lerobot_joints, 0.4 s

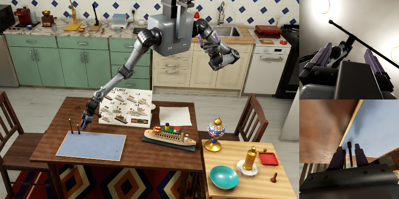R joints -26 12 70 65 -16 -40 48, -35 -765 63, -4 -48 -87, 100 -9 0, 33. L joints 51 30 -71 116 44 37 -139, 384 -10 794, -12 -45 88, 78 50 37, 94. Torso joints 618. Base. Camera 1539 -1163 1379, -70 44 -56, 53 85 1
{"right_j1.pos": -26.0, "right_j2.pos": 12.4, "right_j3.pos": 69.7, "right_j4.pos": 65.2, "right_j5.pos": -16.4, "right_j6.pos": -39.8, "right_j7.pos": 48.3, "right_grip.pos": 35, "left_j1.pos": 50.9, "left_j2.pos": 30.1, "left_j3.pos": -71.3, "left_j4.pos": 116.4, "left_j5.pos": 44.0, "left_j6.pos": 36.7, "left_j7.pos": -139.0, "left_grip.pos": 100, "t1.pos": 617.8, "forward.pos": 0.0, "left.pos": 0.0, "turn_left.pos": 0.0}

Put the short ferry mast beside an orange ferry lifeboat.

{"right_j1.pos": -24.1, "right_j2.pos": 17.6, "right_j3.pos": 69.6, "right_j4.pos": 56.0, "right_j5.pos": -15.8, "right_j6.pos": -36.5, "right_j7.pos": 47.2, "right_grip.pos": 35, "left_j1.pos": 50.9, "left_j2.pos": 30.1, "left_j3.pos": -71.3, "left_j4.pos": 116.4, "left_j5.pos": 44.0, "left_j6.pos": 36.7, "left_j7.pos": -139.0, "left_grip.pos": 100, "t1.pos": 617.8, "forward.pos": -0.1, "left.pos": -0.2, "turn_left.pos": 0.0}
